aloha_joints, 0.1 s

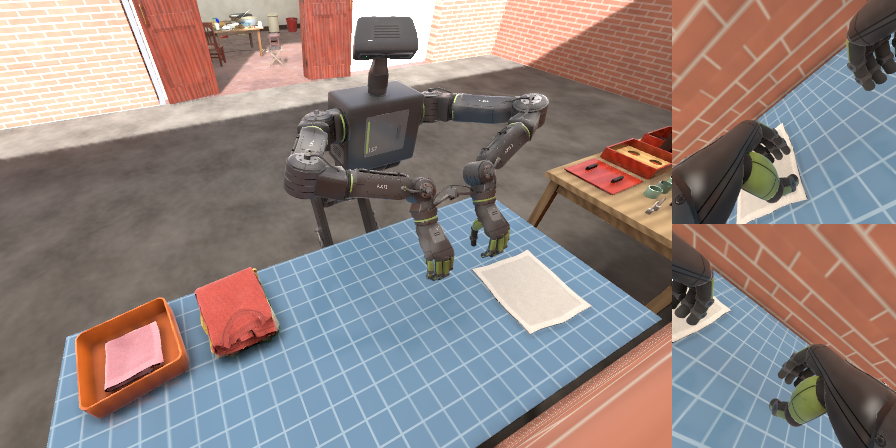R joints 99 32 -105 107 56 -70 85, 525 -86 949, 1 1 -100, 100 -1 1, 31, tips 15 24 125, 21 70 125, 4 69 126, -13 70 122, -28 72 109. L joints 104 30 -112 107 58 -66 87, 521 88 942, -1 1 -100, -100 1 1, 30, tips 15 -24 124, 21 -70 125, 4 -70 125, -12 -70 122, -27 -72 109. Torso joints 407. Base. Camera 896 -563 1607, -66 32 -68, 43 90 0
[1.807, 0.531, -1.957, 1.871, 1.016, -1.155, 1.523, 0.32, 0.015, -0.024, 0.124, 0.021, -0.070, 0.125, 0.004, -0.070, 0.125, -0.012, -0.070, 0.122, -0.027, -0.072, 0.109, 1.724, 0.561, -1.836, 1.869, 0.974, -1.225, 1.482, 0.32, 0.015, 0.024, 0.125, 0.021, 0.070, 0.125, 0.004, 0.069, 0.126, -0.013, 0.070, 0.122, -0.028, 0.072, 0.109, 0.407, 0.000, 0.000, 0.000]

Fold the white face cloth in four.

[1.807, 0.529, -1.957, 1.870, 1.017, -1.156, 1.523, 0.32, 0.015, -0.024, 0.124, 0.021, -0.070, 0.125, 0.004, -0.069, 0.125, -0.012, -0.070, 0.122, -0.027, -0.073, 0.109, 1.724, 0.562, -1.837, 1.869, 0.974, -1.224, 1.481, 0.32, 0.015, 0.024, 0.125, 0.021, 0.070, 0.125, 0.004, 0.069, 0.126, -0.012, 0.071, 0.122, -0.028, 0.073, 0.109, 0.407, 0.007, 0.041, -0.003]
